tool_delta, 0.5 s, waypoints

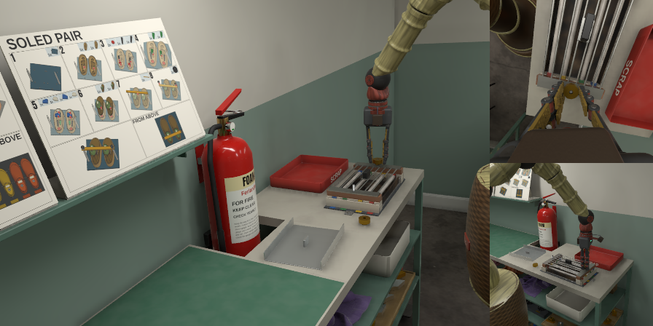R 417 557 1586, -1 100 0, -96 -1 27, 31. Base. Camera 645, -3 32 95, 100 9 0

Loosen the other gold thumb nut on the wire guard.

R500500497500500436492 B500500500
